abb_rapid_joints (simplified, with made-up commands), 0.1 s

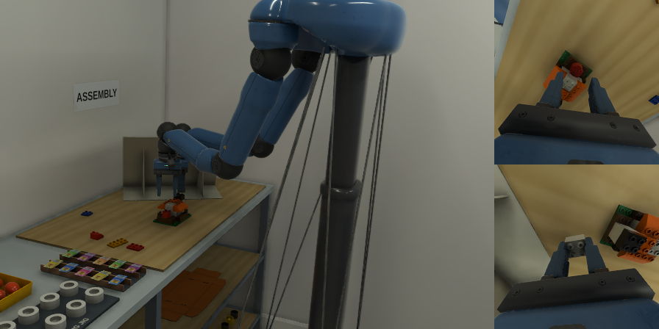R joints -5 18 82 0 -99 -23, 542 -175 96, 0 0 -100, -47 88 0, 31. L joints -26 19 86 0 -105 -38, 503 12 132, 0 0 -100, 90 44 0, 45. Torso joints 797. Base. Camera -324 1533 690, 32 -92 -25, -94 -34 6
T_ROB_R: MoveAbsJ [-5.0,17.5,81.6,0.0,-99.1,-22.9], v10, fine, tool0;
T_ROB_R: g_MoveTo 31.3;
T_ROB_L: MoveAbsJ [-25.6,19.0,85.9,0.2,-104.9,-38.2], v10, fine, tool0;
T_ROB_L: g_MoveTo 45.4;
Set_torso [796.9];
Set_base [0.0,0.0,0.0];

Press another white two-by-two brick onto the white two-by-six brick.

T_ROB_R: MoveAbsJ [-8.9,18.2,84.7,0.6,-103.2,-33.8], v300, fine, tool0;
T_ROB_R: g_MoveTo 0.0;
T_ROB_L: MoveAbsJ [-20.0,15.6,89.8,-0.1,-105.4,-30.9], v400, fine, tool0;
T_ROB_L: g_MoveTo 46.0;
Set_base [0.0,-0.1,0.0];
